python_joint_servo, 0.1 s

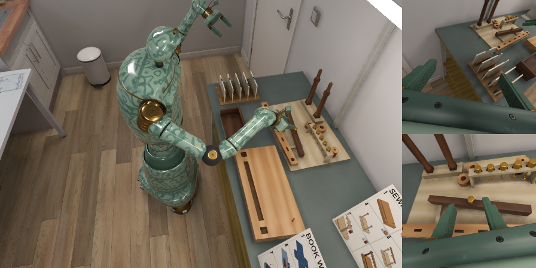R joints 76 23 -58 78 -150 64 2, 721 -82 149, 70 39 -60, 48 -88 -1, 47. L joints -11 58 74 117 -112 110 -53, 365 492 301, 77 -36 -52, -43 -91 0, 110. Torso joints 283. Base. Camera 426 -980 1173, -10 61 -79, 99 11 -4
right.servo_j([1.325, 0.408, -1.004, 1.369, -2.615, 1.117, 0.039])
right.gripper.move(0.047)
left.servo_j([-0.200, 1.015, 1.299, 2.049, -1.962, 1.922, -0.922])
left.gripper.move(0.110)
torso.move(0.283)
base.move(0.000, 0.000, 0.000)

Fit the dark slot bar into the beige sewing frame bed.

right.servo_j([1.339, 0.292, -1.023, 1.139, -2.570, 1.044, -0.043])
left.servo_j([-0.204, 1.018, 1.297, 2.048, -1.964, 1.925, -0.922])
